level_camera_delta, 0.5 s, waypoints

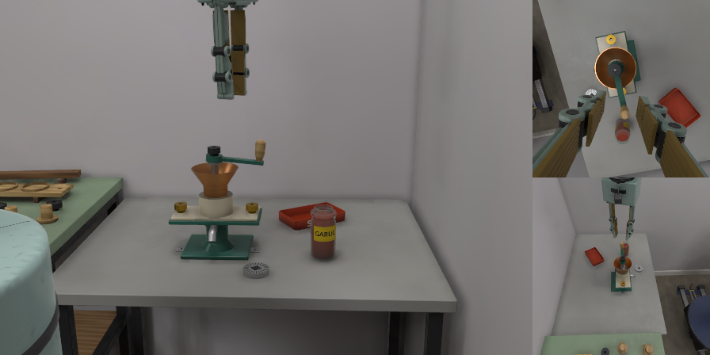R -72 148 1229, 1 100 0, 39 0 92, 48. Base. Camera 512, 0 27 96, 100 1 0

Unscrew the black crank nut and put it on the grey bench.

R477510500501580500500 B500500500
